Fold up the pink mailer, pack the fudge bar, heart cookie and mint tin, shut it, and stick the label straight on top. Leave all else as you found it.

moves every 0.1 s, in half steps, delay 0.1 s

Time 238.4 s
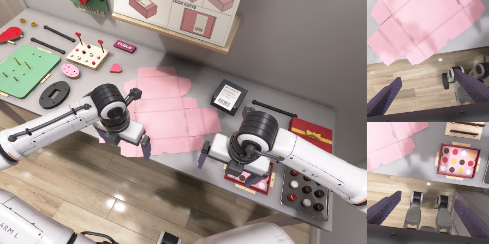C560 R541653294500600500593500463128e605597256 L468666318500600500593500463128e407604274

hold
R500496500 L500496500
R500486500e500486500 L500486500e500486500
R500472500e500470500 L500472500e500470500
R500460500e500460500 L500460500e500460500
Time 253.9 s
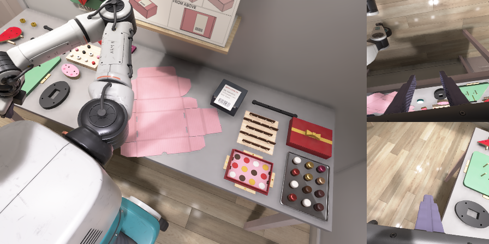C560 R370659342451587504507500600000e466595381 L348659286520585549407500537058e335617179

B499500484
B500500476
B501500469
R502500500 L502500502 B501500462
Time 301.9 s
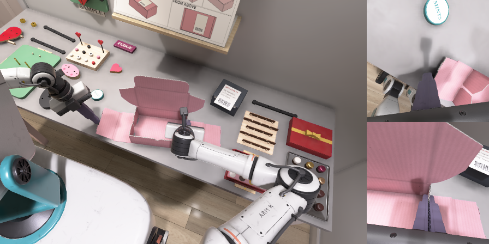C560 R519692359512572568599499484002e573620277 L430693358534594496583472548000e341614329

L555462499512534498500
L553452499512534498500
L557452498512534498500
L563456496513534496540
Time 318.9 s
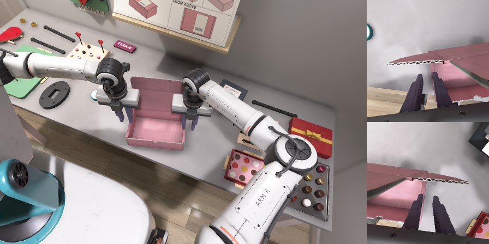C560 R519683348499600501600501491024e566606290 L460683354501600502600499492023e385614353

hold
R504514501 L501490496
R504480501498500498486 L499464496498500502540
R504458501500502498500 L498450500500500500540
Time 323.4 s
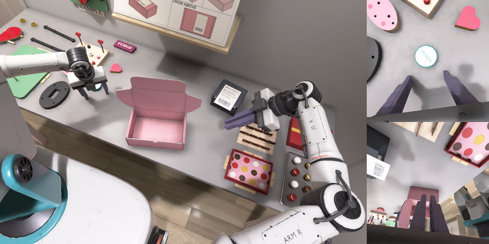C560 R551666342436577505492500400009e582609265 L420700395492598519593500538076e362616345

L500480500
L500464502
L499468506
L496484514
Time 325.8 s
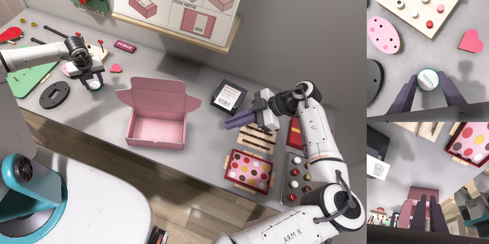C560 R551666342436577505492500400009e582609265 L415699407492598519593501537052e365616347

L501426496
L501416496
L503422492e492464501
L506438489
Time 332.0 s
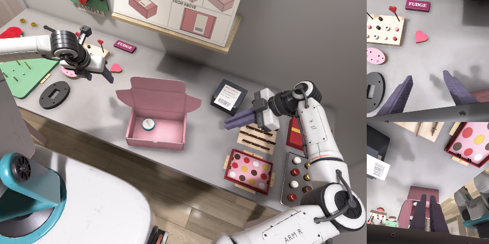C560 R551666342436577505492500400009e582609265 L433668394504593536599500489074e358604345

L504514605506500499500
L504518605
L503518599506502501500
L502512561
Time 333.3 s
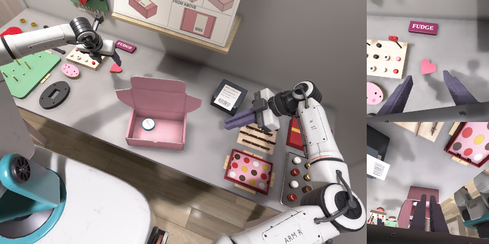C560 R551666342436577505492500400009e582609265 L434682426504591540599501488074e374611351

L504574531
L503552523
L502528512
hold
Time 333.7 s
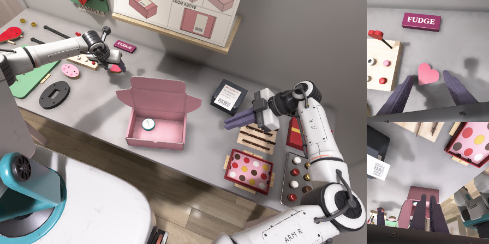C560 R551666342437577505492500400009e582609265 L435698432504591540599501488074e382618352

hold
hold
L500500502500500500474
hold
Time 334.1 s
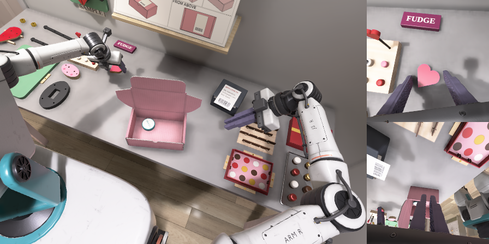C560 R551666342436577505492500400009e582609265 L435699433505591541599501488074e383619352

hold
hold
hold
hold
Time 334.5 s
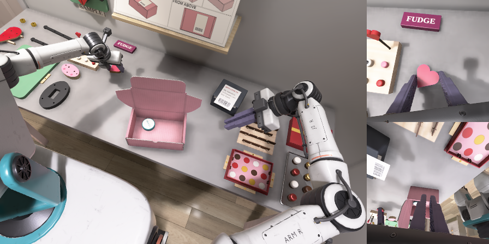C560 R551666342436577505492500400009e582609265 L435699433505591541599501488052e383619352

L500494498
L500472498
L498448498500500500496
L499426492
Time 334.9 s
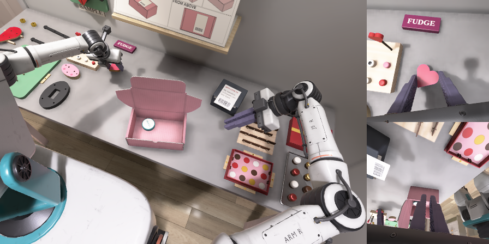C560 R551666342436577505492500400009e582609265 L435695433505591541599501488051e382618352

L499416490
L498420486
L497436477
L498460453
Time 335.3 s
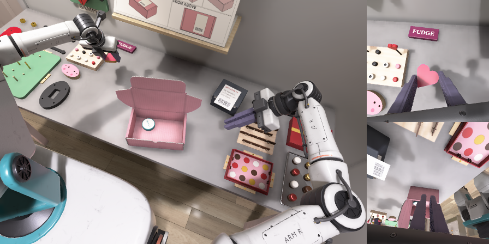C560 R551666342436577505492500400009e582609265 L435678430505591541599501487051e377610352

L496480427498502500500
L494492406498504500500
L494500394498504500500
L497506389498504500500
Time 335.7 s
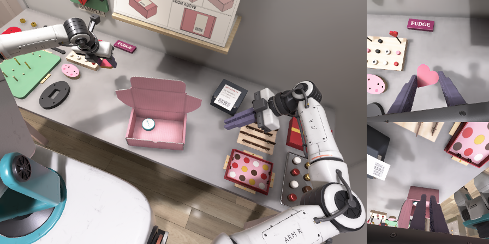C560 R551666342436577505492500400009e582609265 L434674413506591541599500486051e367607349

L499506389498504500500e460494481
Re502494502 L501506387498504500500
L505504388498504502500
L511504388498504502500
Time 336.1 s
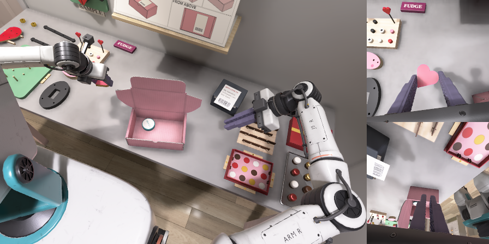C560 R551666342436577505492499400009e582608265 L434674389507591541599500483051e357607344

L519504392498506500500
L534506396498506500500
L549506404498506500500
L571504421498508500500
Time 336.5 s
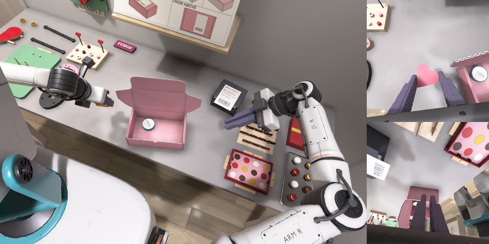C560 R551666342436577505492500400009e582608265 L440675366509591540598500479051e358608344

L587504439498508500500
L600502461500508502500
L608500478500506500500
L610500489500506498500
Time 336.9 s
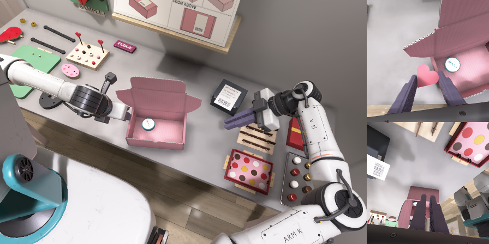C560 R551666342437577505492500400009e582608265 L459676355510591539596501474051e378612352

L610500493500506498500
L612498495500506498500
L612498495500506498500
L610498493500506498500
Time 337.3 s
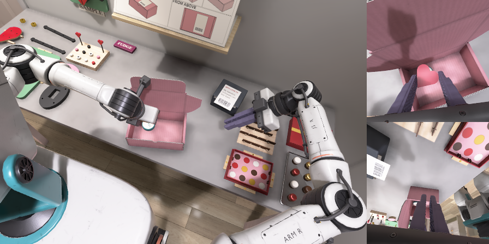C560 R551666342437577505492500400009e582608265 L484676353511592539595501470051e403613354

L602498492500506498500
L565498495
hold
hold
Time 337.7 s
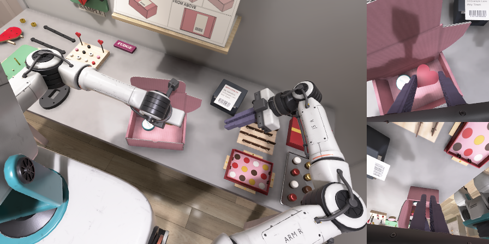C560 R552666342436577505492500400009e582608265 L501675351512592538595501467051e421612351

L498500502
L502504502
L502518512
L501536522
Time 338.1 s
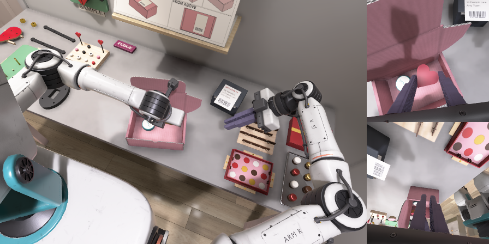C560 R551666342436577505492500400009e582608265 L501676352513591538594500467051e421612351

L500546518
L499552508
L500564502
L500574502
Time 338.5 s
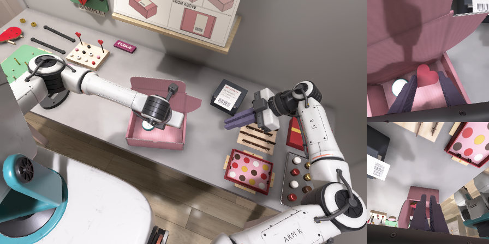C560 R551666342436577505492500400009e582608265 L501687355513591538595500467051e420616350

L500562500
L500540498500500500510
L500518498
hold
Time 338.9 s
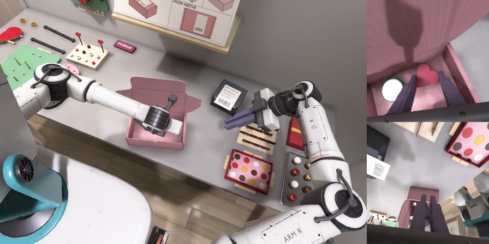C560 R551666342436577505492500400009e582608265 L501698355513592538595501467051e421622348

hold
hold
hold
R501500504500498500500 L500460500
R501500508 L500422500
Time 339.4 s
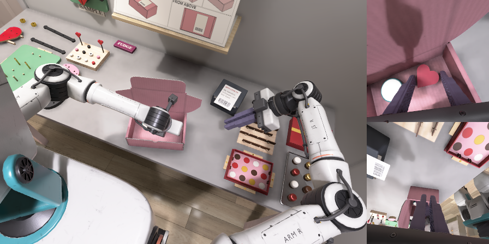C560 R551666342436577505492500400009e582608265 L501698355513592538595501467061e421623348

L500410500
L498418500500500500540
L496436499500500500540
L488456500500500500540e491484505
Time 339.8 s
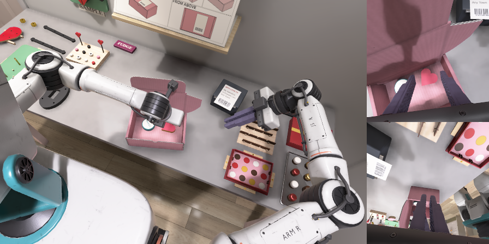C560 R551666343436577504493500400009e582608266 L501679355513591538594500467061e420614351

L464478499500500500540
L436494497500500500540
L409504498500502500540
L395508500500502500529
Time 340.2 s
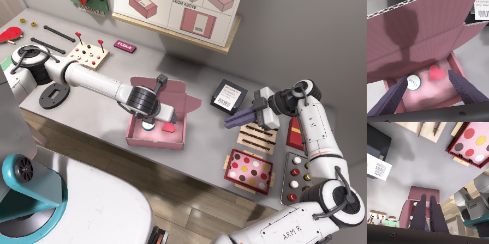C560 R552666343436577504493500400009e582608266 L491675355514591539594500467101e413611353

L389508503
L388506507500502502500
L390502511
L391498518500502502500
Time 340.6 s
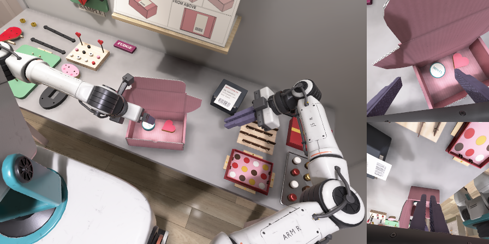C560 R552666343436577504493500400009e582608266 L467676356515591538594500465128e389611354

L391494528
L395492534500502502500
L401490545
L408488556500502502500
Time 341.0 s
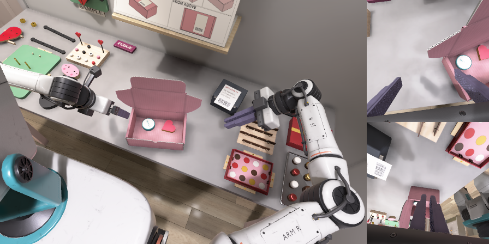C560 R551666343436577504493500400009e582608266 L443675362515591538593500463128e362608346

L416488571
L425490581500502500500
L435494590500502500500
L447500598500502500500
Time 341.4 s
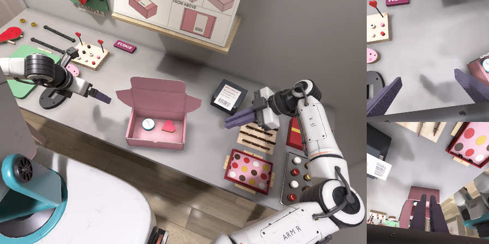C560 R551666343436577504493500400009e582608266 L426672377516591538592500462128e344605334

L458506603500502502500
L466512604502502502500
L476518606502502500500
L482526607502502500500
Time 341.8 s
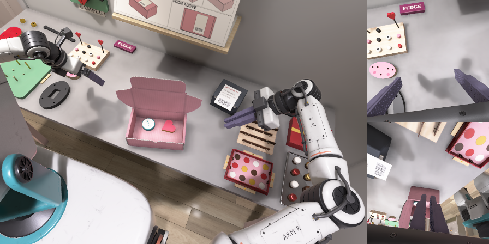C560 R552666343436577504493500400009e582608266 L417674400516592537592500460128e343605333

L486532605
L490536606502502500500e555510542
L492540604
L495540596
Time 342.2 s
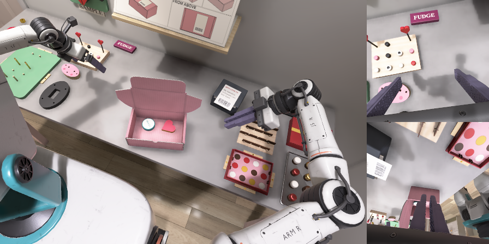C560 R552666343437577504493500400009e582608266 L413681423517591537591500459128e352607341

L498528558
hold
R500498500
hold
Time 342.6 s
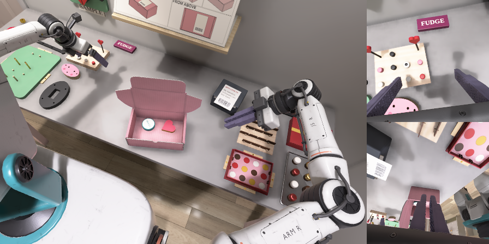C560 R552666343436577504493500400009e582608266 L412685433517591537591500459128e361610346

hold
hold
hold
L502500500
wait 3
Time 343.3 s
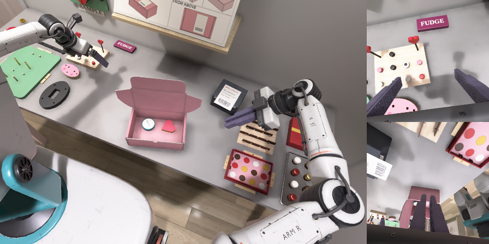C560 R552666343436577504493500400009e582608267 L413685433517591537591500459128e361610346

B504500500
B514500500
B529500500
B544500500
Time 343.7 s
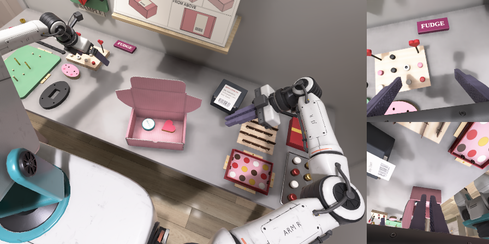C560 R553665346437577505493500400009e582608269 L414685437517591538591500459128e362610348

B553500500
B557500500
B556500500
B551500500
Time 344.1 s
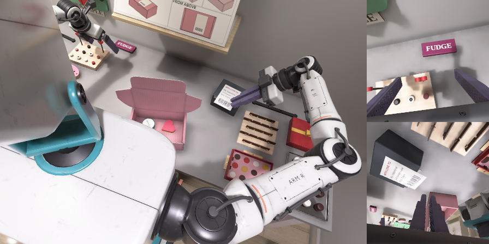C560 R561666369436577504493500400009e590608289 L422685459517591537591500459128e369610368

B541500500
B527500500
B511500500
hold
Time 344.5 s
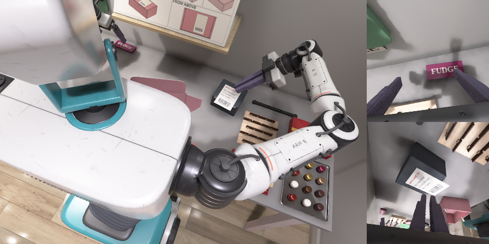C560 R566666384436577504493499400009e596608306 L428686474517591537591500459128e376610386

hold
L500500500
hold
hold
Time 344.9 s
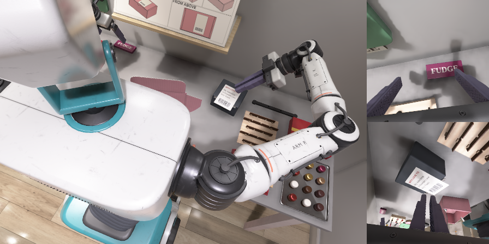C560 R566666383436577504493500400009e596608306 L427685473517591537591500459128e376610386

hold
L523492493
L544488486
L555496481500502500500
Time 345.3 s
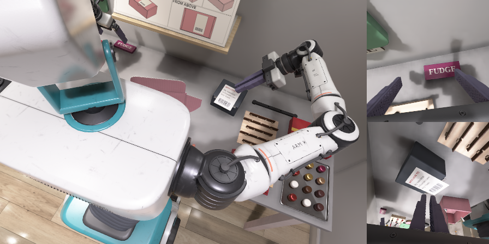C560 R566666383436577504493500400009e596608306 L431684472517591537591500459128e376610386

L551510481
L532512488
hold
L500500500
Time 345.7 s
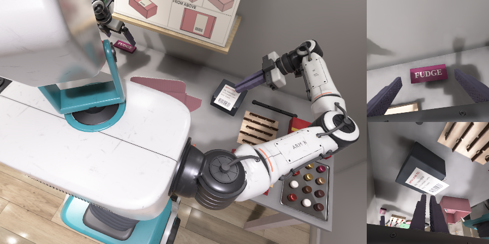C560 R566666383436577504493500400009e596608306 L439686469517591537591500458128e380610388

hold
hold
hold
L498500500
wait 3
L505534511
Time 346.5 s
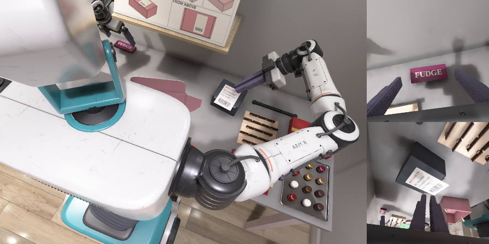C560 R566666383436577504493500400009e596608306 L439686469517591537591500458128e380610388

L509564519
L513568520
L510546517500500500500
L505524509
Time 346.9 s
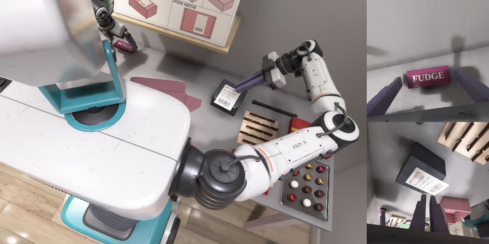C560 R566666383436577504493500400009e596608306 L441696472517591537591500458128e385615389

hold
hold
L500498500500500500477
hold
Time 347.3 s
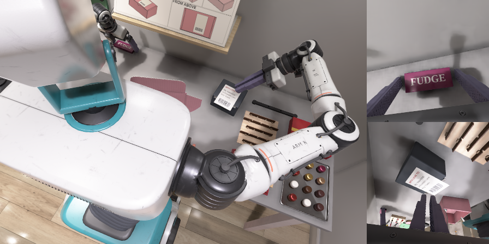C560 R566666383436577504493500400009e596608306 L441699473517591537591500458128e388617390

hold
hold
hold
hold
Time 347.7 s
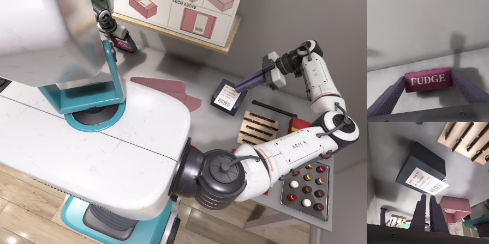C560 R566666383436577504493500400009e596608306 L441699473517591537591500458109e388617390

L500498500
L500488500500500500496
L498474498
L495454489
L491442481
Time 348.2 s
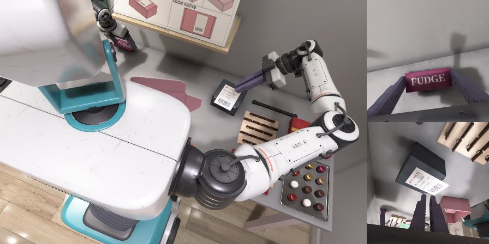C560 R566666383436577504493500400009e596608306 L441696473517591537591500458107e387616390

L486446482
L486456486
L476460495
L467458504
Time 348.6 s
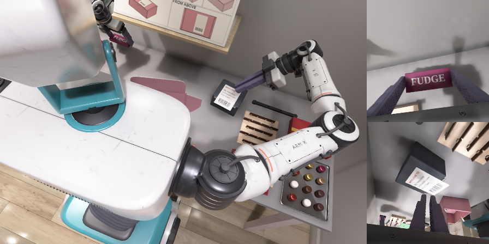C560 R566666383436577504493500400009e596608306 L439685470517591537591500458107e380610388

L462442509
L464426511
L470414514
L472418516
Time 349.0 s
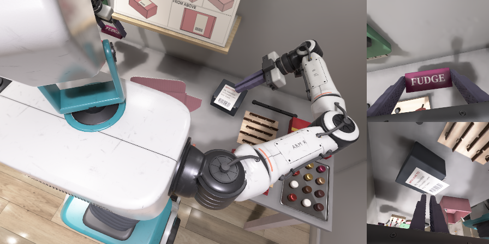C560 R566666383436577504493500400009e596608306 L431673471517591537591500458107e375606386

L483448510
hold
hold
hold
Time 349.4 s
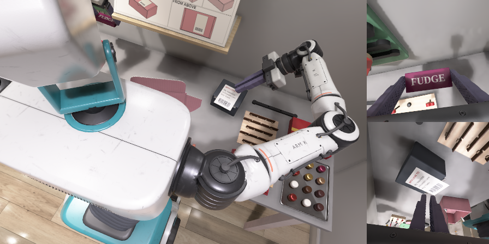C560 R566666383436577504493500400009e596608306 L427661473517591537591500458107e374602386

hold
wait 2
L502500500
hold
hold
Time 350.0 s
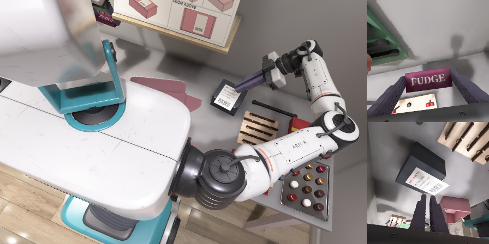C560 R566666383436577504493500400009e596608306 L428661473517591537591500458107e374602386

hold
B496500500
B485500501
B470500503
